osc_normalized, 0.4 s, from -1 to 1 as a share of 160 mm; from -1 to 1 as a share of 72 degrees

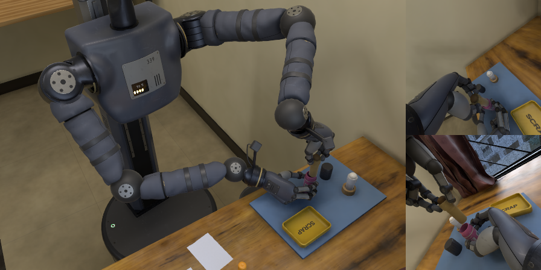R 571 240 54, 23 93 -30, 97 -24 0, 26, tips 16 25 124, 24 66 126, 6 66 125, -10 43 56, -22 41 51. L 578 237 163, 0 0 -100, -7 -100 0, 19, tips 15 -29 124, 24 -63 125, 6 -63 126, -10 -43 56, -22 -42 51. Base. Camera 976 -410 914, -60 42 -67, 61 79 -5

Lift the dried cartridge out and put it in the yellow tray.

[0.000, 0.000, 0.000, 0.000, 0.000, 0.000, 0.77, 0.000, 0.000, 0.000, 0.000, 0.000, 0.000, 0.000, 0.000, 0.000, 0.000, 0.000, 0.000, 0.000, 0.000, 0.000, 0.350, -0.461, 0.004, -0.002, -0.011, -0.164, 0.91, -0.001, -0.012, -0.005, 0.000, 0.000, 0.000, 0.000, 0.000, 0.000, 0.000, 0.000, 0.000, 0.000, 0.000, 0.000, 0.000, 0.000, 0.000]
